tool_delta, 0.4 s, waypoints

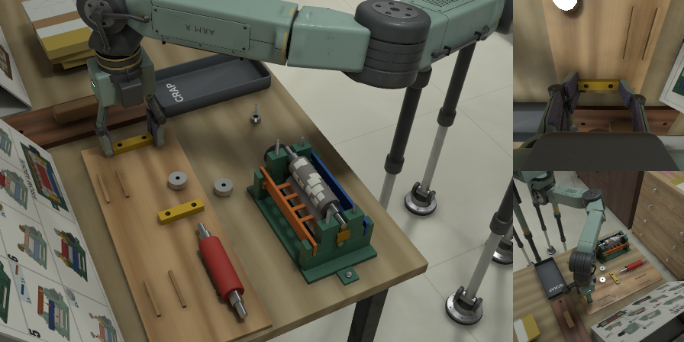R -180 707 755, 0 100 0, -90 0 -44, 65. Camera 1514, 2 72 70, 100 -2 0

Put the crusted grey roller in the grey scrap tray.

R501499500500500500511
